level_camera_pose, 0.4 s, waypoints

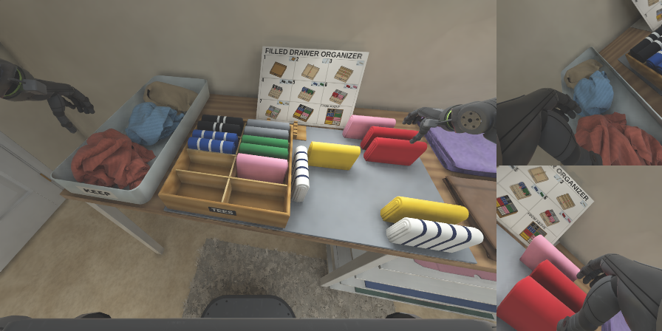R 519 391 467, 3 98 20, 15 -21 97, 63, tips 12 1 105, 18 77 106, 3 77 105, -11 78 103, -23 78 90. L -421 287 390, 0 100 0, 0 0 -100, 63, tips 13 -1 104, 17 -77 105, 3 -77 105, -11 -77 102, -22 -76 91. Base. Head 0 50. Camera 548, 0 77 64, 100 0 0
R630598367503598520515479597063t500500500i500500500m500500500r500500500l500500500 L395572347500600500500500400063t500500500i500500500m500500500r500500500l500500500 B500500500 E500500

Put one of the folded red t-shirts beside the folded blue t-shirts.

R632602367502598522516478596063 Li501500500l500498499
